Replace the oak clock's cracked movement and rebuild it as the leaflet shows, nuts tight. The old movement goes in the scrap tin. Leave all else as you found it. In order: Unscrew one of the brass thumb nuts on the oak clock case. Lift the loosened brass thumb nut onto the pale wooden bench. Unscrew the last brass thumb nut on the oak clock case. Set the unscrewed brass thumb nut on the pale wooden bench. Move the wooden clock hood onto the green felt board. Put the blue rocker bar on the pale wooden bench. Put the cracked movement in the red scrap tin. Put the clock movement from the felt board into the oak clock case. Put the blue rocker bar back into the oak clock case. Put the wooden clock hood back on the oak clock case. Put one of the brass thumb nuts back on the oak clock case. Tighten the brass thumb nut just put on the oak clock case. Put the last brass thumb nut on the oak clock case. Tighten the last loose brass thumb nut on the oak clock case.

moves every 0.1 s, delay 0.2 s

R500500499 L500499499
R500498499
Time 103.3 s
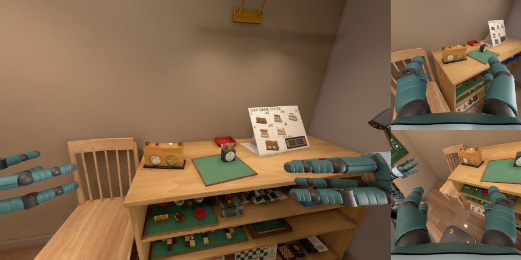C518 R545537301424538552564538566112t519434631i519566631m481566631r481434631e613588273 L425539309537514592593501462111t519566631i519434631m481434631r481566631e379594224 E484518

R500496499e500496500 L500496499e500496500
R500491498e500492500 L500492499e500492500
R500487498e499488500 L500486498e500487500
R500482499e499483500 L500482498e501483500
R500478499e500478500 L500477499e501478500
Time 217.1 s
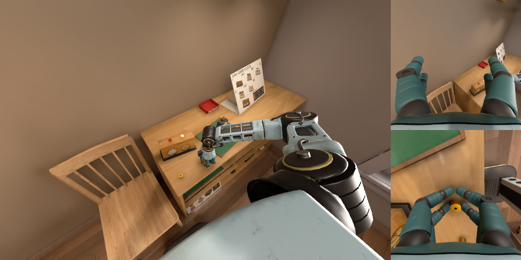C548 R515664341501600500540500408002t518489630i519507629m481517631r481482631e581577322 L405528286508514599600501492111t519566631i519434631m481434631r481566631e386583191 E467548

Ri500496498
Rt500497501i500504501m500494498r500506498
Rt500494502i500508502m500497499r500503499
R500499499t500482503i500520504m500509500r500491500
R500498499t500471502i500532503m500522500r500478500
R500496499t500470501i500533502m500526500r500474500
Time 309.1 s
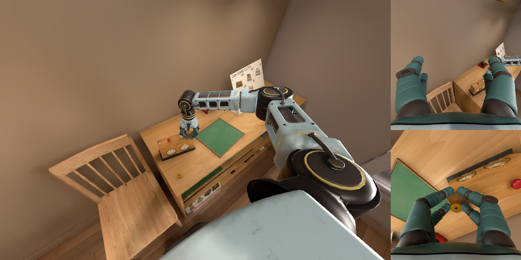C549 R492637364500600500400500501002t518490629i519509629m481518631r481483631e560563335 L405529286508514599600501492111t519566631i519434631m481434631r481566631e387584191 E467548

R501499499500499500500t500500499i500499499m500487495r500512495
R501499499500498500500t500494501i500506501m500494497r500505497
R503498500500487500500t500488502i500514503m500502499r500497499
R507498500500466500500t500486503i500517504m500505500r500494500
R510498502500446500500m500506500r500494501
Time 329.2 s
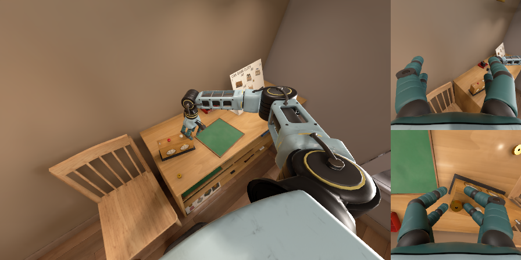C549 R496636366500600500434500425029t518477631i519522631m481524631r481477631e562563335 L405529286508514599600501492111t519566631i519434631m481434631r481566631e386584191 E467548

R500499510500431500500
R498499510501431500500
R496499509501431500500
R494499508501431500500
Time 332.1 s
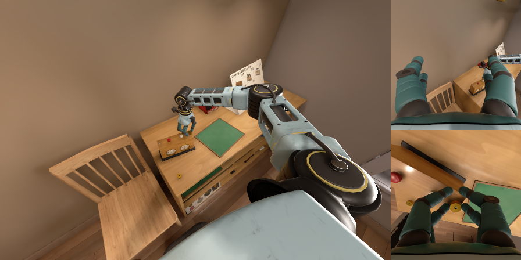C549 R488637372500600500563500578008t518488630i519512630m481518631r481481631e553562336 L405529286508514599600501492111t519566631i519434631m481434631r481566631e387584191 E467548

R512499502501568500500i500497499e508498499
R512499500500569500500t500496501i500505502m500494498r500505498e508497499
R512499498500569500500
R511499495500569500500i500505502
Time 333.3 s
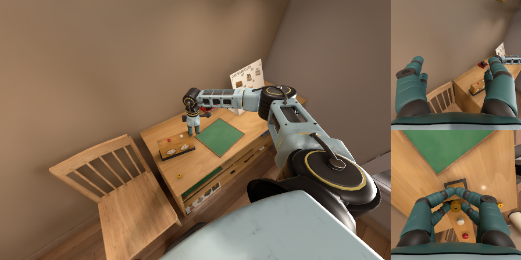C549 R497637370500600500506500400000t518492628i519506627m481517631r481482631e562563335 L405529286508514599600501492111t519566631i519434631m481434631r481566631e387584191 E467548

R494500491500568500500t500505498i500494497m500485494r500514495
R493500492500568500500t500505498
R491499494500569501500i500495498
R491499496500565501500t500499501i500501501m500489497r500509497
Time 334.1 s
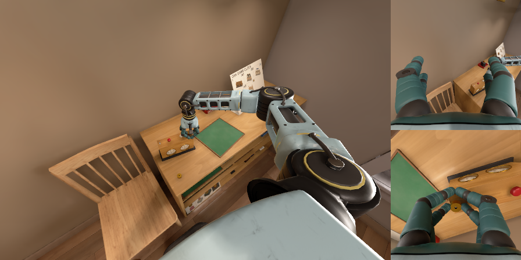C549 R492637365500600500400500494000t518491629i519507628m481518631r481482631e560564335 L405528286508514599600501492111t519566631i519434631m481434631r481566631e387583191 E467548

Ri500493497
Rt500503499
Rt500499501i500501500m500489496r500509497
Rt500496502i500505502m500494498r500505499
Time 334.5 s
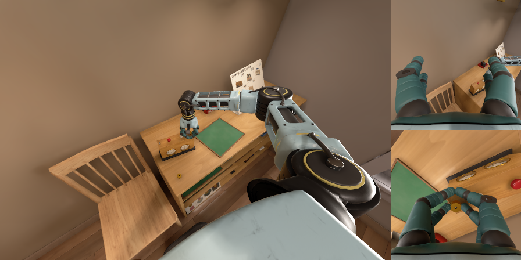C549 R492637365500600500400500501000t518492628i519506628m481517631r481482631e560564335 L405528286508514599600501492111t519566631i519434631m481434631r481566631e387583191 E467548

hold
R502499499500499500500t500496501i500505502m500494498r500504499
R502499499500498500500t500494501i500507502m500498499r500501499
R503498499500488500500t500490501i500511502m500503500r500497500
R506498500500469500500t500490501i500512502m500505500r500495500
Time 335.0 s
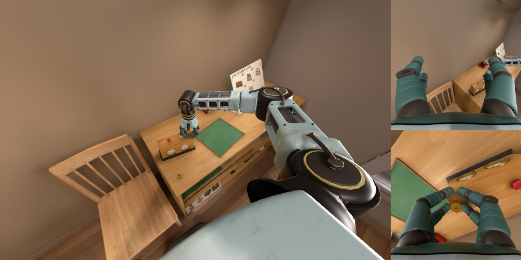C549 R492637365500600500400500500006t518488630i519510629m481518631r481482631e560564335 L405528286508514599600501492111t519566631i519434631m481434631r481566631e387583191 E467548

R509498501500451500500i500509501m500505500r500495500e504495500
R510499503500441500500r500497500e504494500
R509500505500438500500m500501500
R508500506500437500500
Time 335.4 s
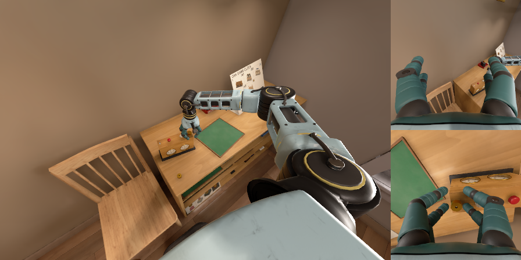C549 R494636365500600500407500462028t518478631i519522631m481522631r481477631e561563335 L405528286508514599600501492111t519566631i519434631m481434631r481566631e386583191 E467548

R506500507500437500500
R505499508500437500500
R503499509500438500500
R501499509501438500500
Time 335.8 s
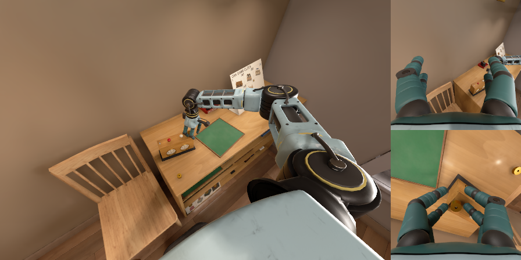C549 R496636367500600500458500409029t518477631i519523631m481523631r481477631e563562335 L405528286508514599600501492111t519566631i519434631m481434631r481566631e386584191 E467548

R499499509501437500500
R497499509501437500500
R497499507500447500500
R498500504500466500500
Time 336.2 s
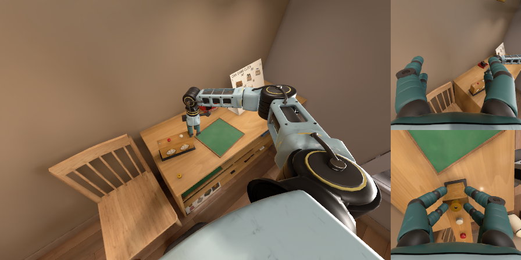C549 R497636371500600500531500405030t518477631i519523631m481523631r481477631e561562335 L405528286508514599600501492111t519566631i519434631m481434631r481566631e386584191 E467548

hold
hold
hold
hold
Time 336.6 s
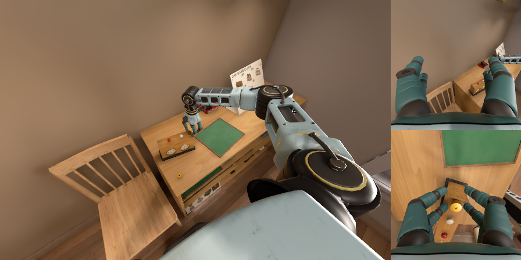C549 R496636372500600500565499424030t518477631i519523631m481523631r481477631e560563335 L405528286508514599600501492111t519566631i519434631m481434631r481566631e387583191 E467548

Rt500511500i500489500m500489500r500511500
R500500499500501500500t500503499i500495499m500495499r500504499
Rt500506498i500490497m500490497r500510497
R501500499500502500500t500503500i500497500m500498499r500501500
Rt500504500i500495499m500493498r500506499
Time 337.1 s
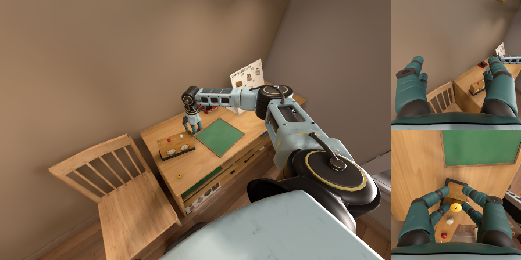C549 R496636372500600500565500424018t518483631i519518631m481518632r481481631e560563335 L405528286508514599600501492111t519566631i519434631m481434631r481566631e386584191 E467548

R501499499501502500500t500506499i500493498m500489497r500510497
R501499498501503500500r500510497e499495501
R501499498500507500500e498497501
R502499496500523500500
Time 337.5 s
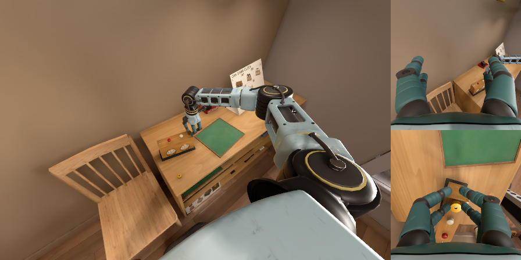C549 R496637372500600500564500423009t518487630i519512630m481518631r481482631e560563335 L405528286508514599600501492111t519566631i519434631m481434631r481566631e386584191 E467548

R504499493500541500500
R504499491500555500500
R503500490500560501500
R501500489500561500500
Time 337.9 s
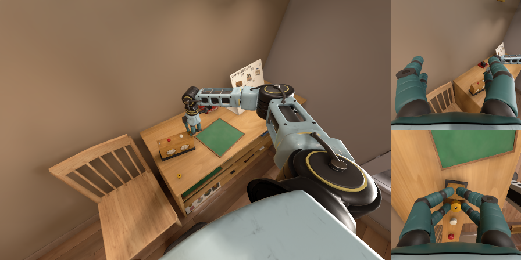C549 R496637371501600500544500410002t518490629i519508628m481517631r481482631e560562335 L405528286508514599600501492111t519566631i519434631m481434631r481566631e387584191 E467548

R499499490500558500500
R499499493499541500500
hold
R500500499500507500500
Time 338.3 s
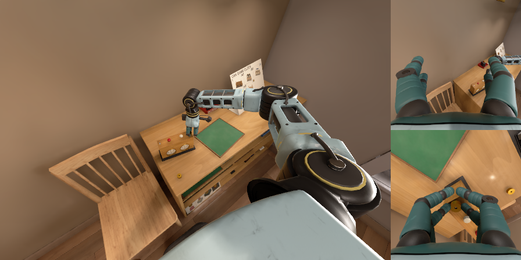C549 R497637368501600500475500403002t518490629i519508628m481517631r481482631e562563335 L405528286508514599600501492111t519566631i519434631m481434631r481566631e386584191 E467548

hold
hold
hold
hold
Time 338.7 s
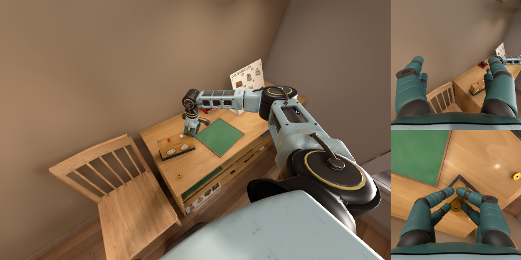C548 R496637367501600500457500410002t518490629i519508628m481517631r481482631e562563335 L405528286508514599600501492111t519566631i519434631m481434631r481566631e386584191 E467548

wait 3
Rt500498501i500503501m500492498r500507498
Rt500492501i500509502m500499498r500501499
Rt500488502i500514503m500504500r500496500
Rt500489501i500513502m500505499r500494500
Rm500505500r500494500
Ri500505501r500497500
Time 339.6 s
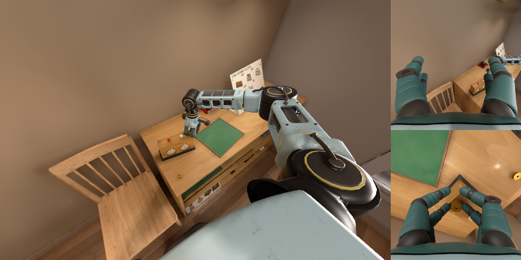C549 R496637367501600500457500410019t518481630i519516630m481520631r481481631e562563335 L405529286508514599600501492111t519566631i519434631m481434631r481566631e386584191 E467548

Rm500501500
hold
R497499500500505500500
R491498502500511500500
R486498506500517500500e482500504
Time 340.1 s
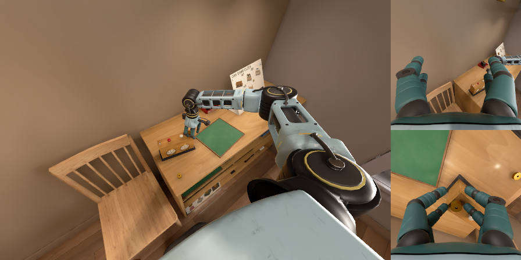C549 R496637367501600500457500410030t518477631i519523631m481523631r481477631e562563335 L405528286508514599600501492111t519566631i519434631m481434631r481566631e387584191 E467548

R482499510500521501500e479500504
R484499512500521501500e478501504
R488499511500519500500e482502502
R493499507501512500500e487500502
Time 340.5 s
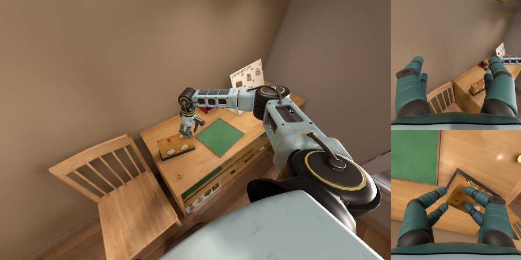C549 R491637370500600499439500420030t518477631i519523631m481523631r481477631e558563336 L405529286508514599600501492111t519566631i519434631m481434631r481566631e387584191 E467548

R497499503501506500500
hold
hold
hold
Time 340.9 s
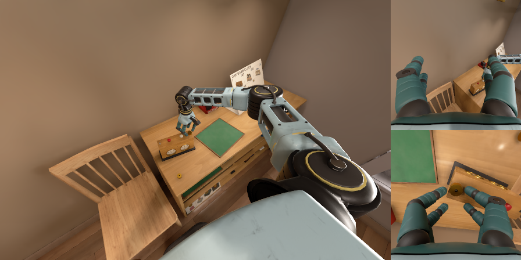C549 R489636373500600500429500430030t518477631i519523631m481523631r481477631e553563336 L405529286508514599600501492111t519566631i519434631m481434631r481566631e387584191 E467548

R501500499t500509500i500490500m500491500r500509500
R501501499t500511500i500488500m500489500r500511500
R501501499500502500500t500511500m500489500r500511500
R501500500500505500500t500504498i500490496m500492497r500508497
R502501501500512500500t500513493i500475487m500481490r500519490
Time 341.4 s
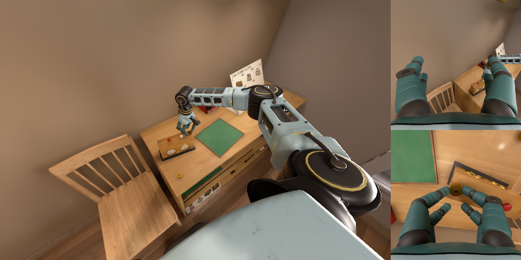C549 R489637373500600500429500430019t518483631i519518632m481516631r481484631e553563336 L405529286508514599600501492111t519566631i519434631m481434631r481566631e387584191 E467548

R503501501500520500500t500521487i500464477m500472481r500528481
R505500502500526500500
R505499502500528501500t500522489m500479486r500521486
R506499502500528501500
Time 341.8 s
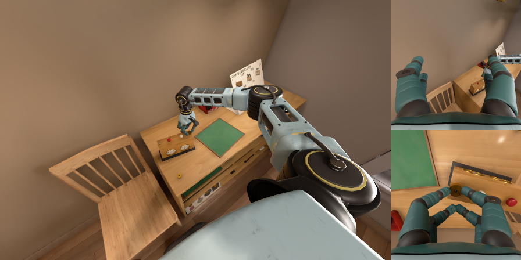C549 R489637373501600500418500442017t518483630i519516631m481505626r481495626e553563336 L405529286508514599600501492111t519566631i519434631m481434631r481566631e387584191 E467548

R506499501500528500500
R506499501500528500500i500465478
R505499501500527500500
R504499500500519500500
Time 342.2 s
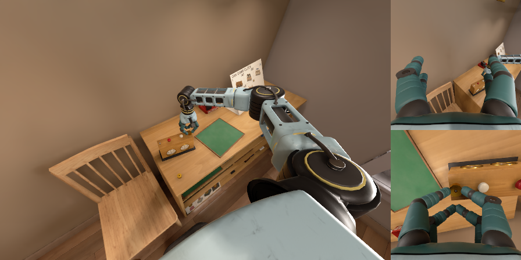C549 R491637374500600499404500472017t518484629i519516631m481505626r481495626e555564336 L405529286508514599600501492111t519566631i519434631m481434631r481566631e387584191 E467548

hold
hold
hold
hold
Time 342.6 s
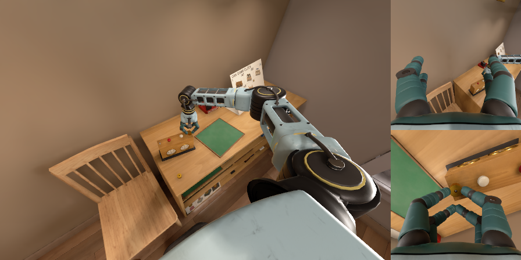C549 R492637374500600499400500492017t517484629i519516631m481505626r481495626e556564336 L405529286508514599600501492111t519566631i519434631m481434631r481566631e387584191 E467548

Rt501511496i500481491m500489494r500511494
Rt501500500i500501500m500499500r500499500
Rt500498500i500502500m500502500r500498500
Rt500496500i500504500m500504500r500496500
Rt500496500m500504500r500497500
Rt500497500
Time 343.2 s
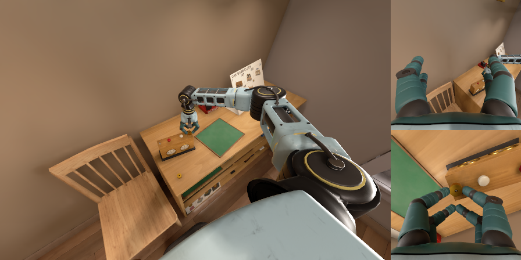C549 R492637374500600499400500492021t518482630i519519631m481507627r481492627e556564336 L405529286508514599600501492111t519566631i519434631m481434631r481566631e387584191 E467548

Rt500500501i500502500m500506501r500494501
Rt500499501i500502500m500509503r500491503
Rt501499501m500511503r500490503
Rt501498501m500509503r500491503
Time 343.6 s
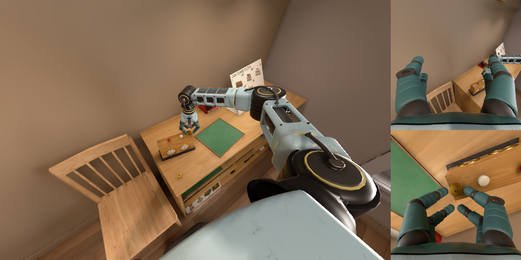C549 R492637374500600499400500493027t518479630i519522631m481511627r481488627e555564336 L405529286508514599600501492111t519566631i519434631m481434631r481566631e387584191 E467548

Ri500501500m500507502r500493502
hold
Rt500499500
hold
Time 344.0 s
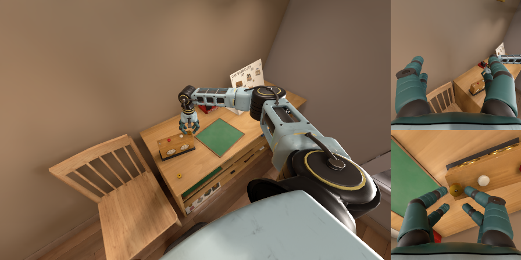C549 R492637374500600499400500493030t519477631i519523631m481521630r481479630e555564336 L405529286508514599600501492111t519566631i519434631m481434631r481566631e387584191 E467548

R501493499t500499500i500501500m500502501r500499501
R500481497
R498474491504494502500
R495477481509483506500r500499500
R492487470515470509500
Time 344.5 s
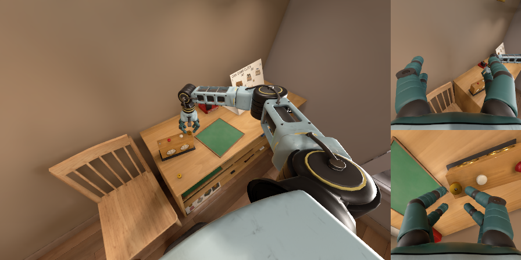C549 R492633374500600500400500492032t519476631i519524631m481524631r481476631e556563336 L405529286508514599600501492111t519566631i519434631m481434631r481566631e387584191 E467548

R488497460520461510500
R486504453522455508500
R485508449523454504500e517501494
R485510447521454500500
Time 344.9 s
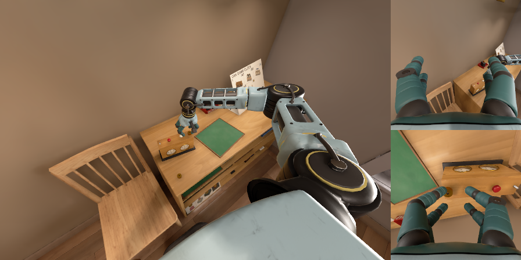C549 R488629364487598517410496458032t519476631i519524631m481524631r481476631e565561334 L405529286508514599600501492111t519566631i519434631m481434631r481566631e387584191 E467548

R485511447519454495500
R486512447515454491500
R486513448511455487500
R488513452507455483500e470502508
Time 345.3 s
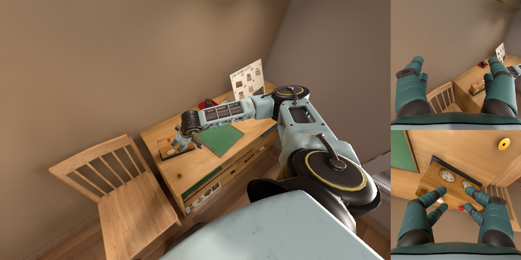C548 R482633347475592530446513417032t519476631i519524631m481524631r481476631e569562333 L405529286508514599600501492111t519566631i519434631m481434631r481566631e386584191 E467548

R489514457502455480500e463498509
R491516462497456479500e462497508
R493518467492459479500e462498506
R494524472488468480500
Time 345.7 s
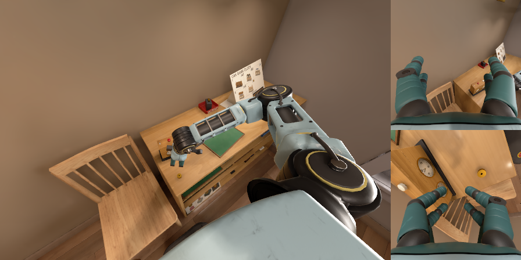C548 R477638330479595524501525403032t519476631i519524631m481524631r481476631e561563335 L405529286508514599600501492111t519566631i519434631m481434631r481566631e387584191 E467548

R494534476485481483500
R495538481486492487500
R497534488
R499524495
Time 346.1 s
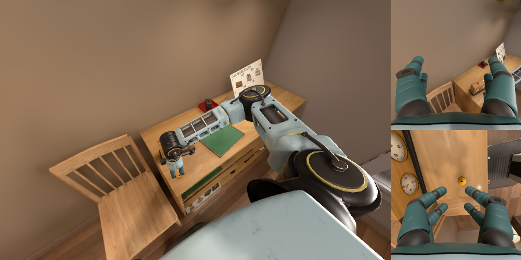C548 R475648320496600505538506408032t519476631i519524631m481524631r481476631e547564337 L405529286508514599600501492111t519566631i519434631m481434631r481566631e387584191 E467548

R501514498
hold
R501502499
hold
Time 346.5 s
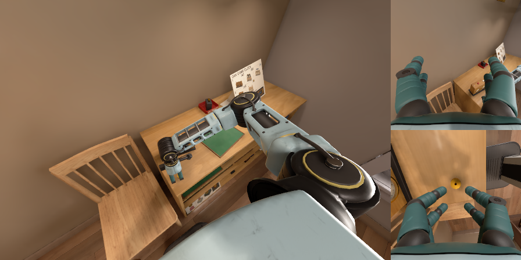C548 R475656318500600500539500408032t519476631i519524631m481524631r481476631e542570335 L405529286508514599600501492111t519566631i519434631m481434631r481566631e387584191 E467548

R501500500
hold
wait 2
R500509500
R500519500
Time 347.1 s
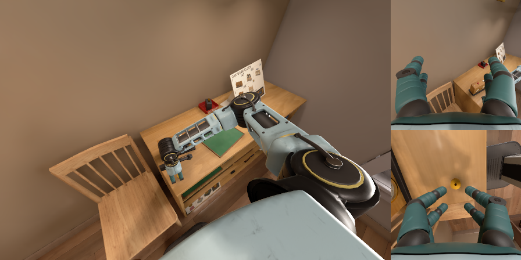C548 R475656318500600500539500408032t519476631i519524631m481524631r481476631e542570335 L405529286508514599600501492111t519566631i519434631m481434631r481566631e387584191 E467548

R500524500
R500521500
R501514500
R501508500
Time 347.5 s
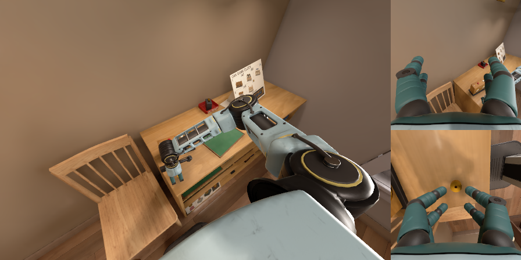C548 R474661319500600500539500408032t519476631i519524631m481524631r481476631e541572335 L405529286508514599600501492111t519566631i519434631m481434631r481566631e387584191 E467548

hold
R501501499
hold
hold
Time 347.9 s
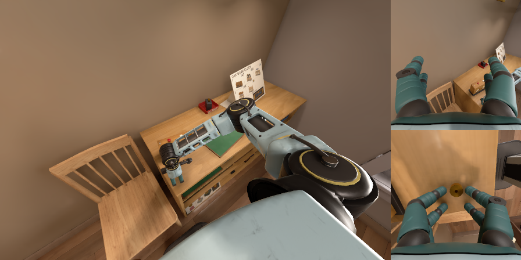C548 R474665319500600500539500408032t519476631i519524631m481524631r481476631e540574334 L405529286508514599600501492111t519566631i519434631m481434631r481566631e387584191 E467548

Rt500505500i500495500m500494500r500510500
hold
Rt500505500i500495500m500494500r500505500
Rt500505500i500495500m500494500r500505500
Rt500505500i500495500m500495500
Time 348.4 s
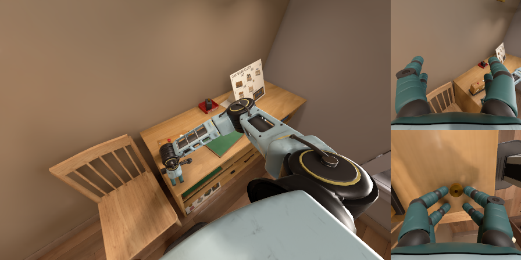C548 R474665319500600500539500408024t519480631i519521631m481520632r481483631e540574334 L405529286508514599600501492111t519566631i519434631m481434631r481566631e387584191 E467548

Rt500502500i500499500m500498500r500501500
Rt500503498i500494498m500495498r500505498
Rt500506497i500489496m500491496r500509496
Rt500508497i500485495m500488495r500512495
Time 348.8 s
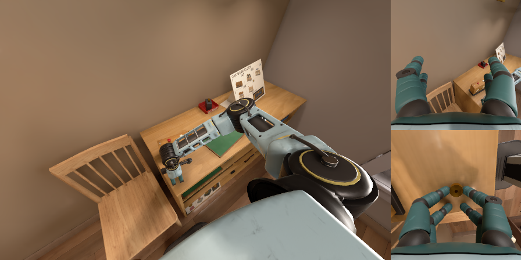C548 R474665319500600500539500408021t519483632i519519632m481516631r481485631e540574334 L405529286508514599600501492111t519566631i519434631m481434631r481566631e387584191 E467548

Rt500508497i500486495
Rt500509498i500486495
Rt500509497
hold
